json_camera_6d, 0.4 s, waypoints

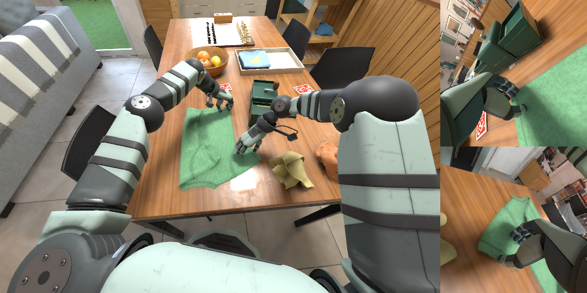R 107 21 597, 0 58 82, -92 33 -23, 44, tips 12 11 105, 18 67 105, 3 68 105, -10 67 103. L 21 -172 730, -2 53 85, -92 32 -22, 28, tips 13 -19 104, 17 -60 105, 4 -59 105, -10 -60 102. Base. Head 10 55. Camera 1271, 0 -57 -82
{"right": {"position": [0.107, 0.021, 0.597], "rotation": [0.401, 0.748, -0.528, -0.916, 0.328, -0.231], "gripper": 0.044, "thumb": [0.012, 0.011, 0.105], "index": [0.018, 0.067, 0.105], "middle": [0.003, 0.068, 0.105], "ring": [-0.010, 0.067, 0.103]}, "left": {"position": [0.021, -0.172, 0.730], "rotation": [0.387, 0.785, -0.484, -0.922, 0.321, -0.217], "gripper": 0.028, "thumb": [0.013, -0.019, 0.104], "index": [0.017, -0.060, 0.105], "middle": [0.004, -0.059, 0.105], "ring": [-0.010, -0.060, 0.102]}, "base": [0.000, 0.000, 0.000], "head": [0.175, 0.961]}

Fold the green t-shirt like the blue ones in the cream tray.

{"right": {"position": [0.108, 0.022, 0.597], "rotation": [0.400, 0.751, -0.526, -0.917, 0.327, -0.230], "gripper": 0.044, "thumb": [0.012, 0.011, 0.105], "index": [0.017, 0.067, 0.105], "middle": [0.004, 0.068, 0.105], "ring": [-0.010, 0.068, 0.103]}, "left": {"position": [0.021, -0.171, 0.729], "rotation": [0.395, 0.778, -0.489, -0.919, 0.325, -0.225], "gripper": 0.028, "thumb": [0.012, -0.020, 0.104], "index": [0.017, -0.060, 0.105], "middle": [0.004, -0.060, 0.105], "ring": [-0.010, -0.060, 0.102]}, "base": [0.000, 0.000, 0.000], "head": [0.174, 0.961]}
